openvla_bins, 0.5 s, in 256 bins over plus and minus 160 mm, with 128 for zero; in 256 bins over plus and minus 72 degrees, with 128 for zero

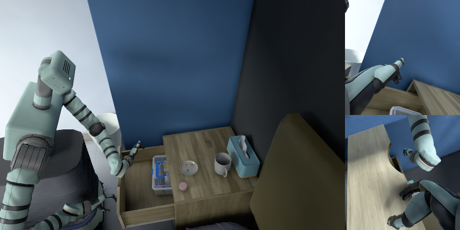R -317 468 1179, 63 55 55, 56 -81 16, 48, tips 13 8 105, 20 70 106, 6 68 105. L -154 207 1315, 90 -3 44, 37 60 -71, 0, tips 55 -80 67, 19 -67 88, 4 -70 93. Base. Camera 1546, -3 -76 -65

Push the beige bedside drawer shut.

218 119 143 146 147 150 160 128 128 128 128 128 128 128 130 129 128 128 128 128 128 128 0 128 128 128 128 128 128 128 128 128 128 128 128
